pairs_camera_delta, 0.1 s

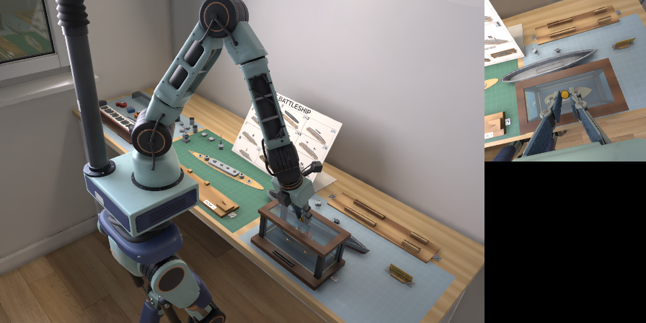R 177 157 1200, 28 59 75, 69 42 -59, 19. Base. Camera 936, 4 -83 -55

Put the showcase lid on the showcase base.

position x=+0 y=+0 z=+0 grip=+15 | base forward=+0 left=+0 turn_left=+0.0
